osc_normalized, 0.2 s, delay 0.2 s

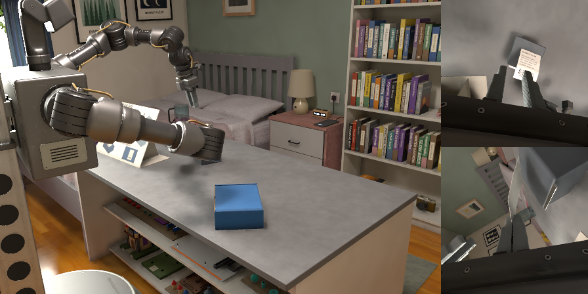R 618 136 743, 73 65 -22, -32 4 -95, 0. L 657 189 859, 24 0 -97, 0 -100 0, 26. Base. Camera -157 -1270 1209, 51 80 -31, 83 -55 -3

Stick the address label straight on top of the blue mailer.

[-0.069, -0.261, 0.028, -0.001, 0.001, 0.057, 0.99, 0.000, 0.000, 0.000, 0.000, 0.000, 0.000, 0.52, 0.000, 0.000, 0.000]
